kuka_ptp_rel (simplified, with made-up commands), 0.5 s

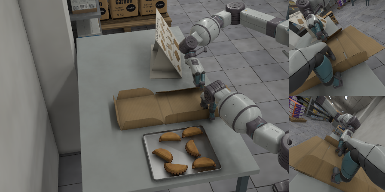R joints 120 70 -91 108 137 -55 -69, 642 -220 46, 0 32 -95, 3 95 32, 31, tips 24 23 135, 24 95 138, 9 55 93. L joints 116 38 -84 110 94 -58 -19, 644 -46 7, 0 2 -100, -3 100 2, 33, tips 23 -21 137, 24 -95 138, 8 -54 93. Torso joints 291. Base. Camera 1153 1310 1195, -11 -79 -60, -98 17 -5

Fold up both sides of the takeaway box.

R: PTP_REL {A1 1.31, A2 1.02, A3 0.65, A4 -0.57, A5 0.95, A6 -2.34, A7 0.25}
R: GRIP(40.9)
R: SET_thumb({thumb_x -0.8, thumb_y -11.0, thumb_z 14.8})
R: SET_index({index_x -1.9, index_y 7.0, index_z 12.1})
L: PTP_REL {A1 -0.07, A2 0.47, A3 0.09, A4 0.07, A5 0.33, A6 -0.14, A7 -0.45}
L: GRIP(43.4)
L: SET_thumb({thumb_x -1.7, thumb_y 8.7, thumb_z 12.9})
L: SET_index({index_x -3.3, index_y -9.1, index_z 11.1})
SET_torso({t1 2.4})
